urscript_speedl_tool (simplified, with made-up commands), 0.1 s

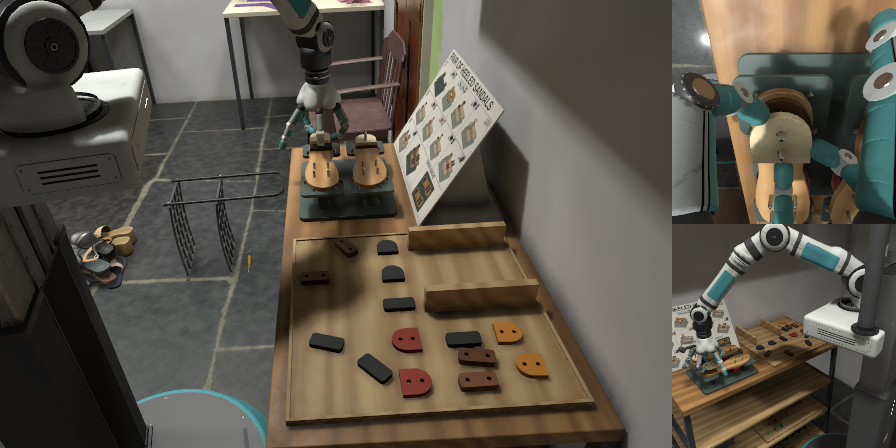R -60 543 1181, 0 100 0, 61 0 -79, 47, tips 0 -32 134, 97 -31 142, 19 25 133, -19 25 134, -94 -31 143. Base. Camera 1442, -2 56 83, 100 4 0

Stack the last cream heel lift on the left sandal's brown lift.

speedl(in_tool([-0.005, -0.003, 0.038, 0.00, 0.00, 0.00]), a=5)
rq_move(203)
set_thumb([0.000, 0.000, 0.000])
set_index([0.000, 0.000, 0.000])
set_middle([0.000, 0.000, 0.000])
set_ring([0.000, 0.000, 0.000])
set_little([0.000, 0.000, 0.000])
set_base([0.000, 0.000, 0.00])
